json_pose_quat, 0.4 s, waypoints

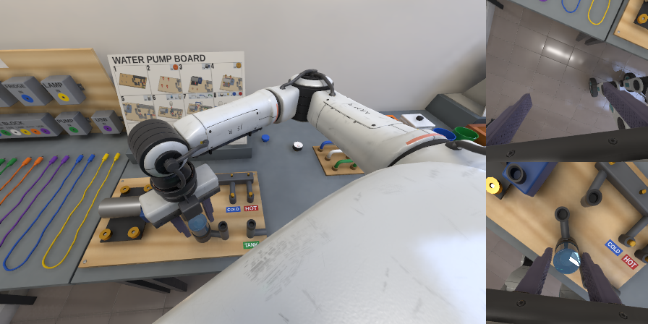R 333 -45 89, 0 0 -100, 3 -100 0, 52. L 330 430 270, 0 0 -100, 0 -100 0, 128. Base. Head -34 49. Camera 135 -44 510, 54 -37 -76, -56 -83 0
{"right": {"position": [0.333, -0.045, 0.089], "rotation": [0.002, 1.000, 0.016, -0.002], "gripper": 0.052}, "left": {"position": [0.330, 0.430, 0.270], "rotation": [0.000, 1.000, 0.000, 0.000], "gripper": 0.128}, "base": [0.000, 0.000, 0.000], "head": [-0.595, 0.856]}

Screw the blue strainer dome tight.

{"right": {"rotation": [-0.001, 0.879, 0.477, 0.000]}}
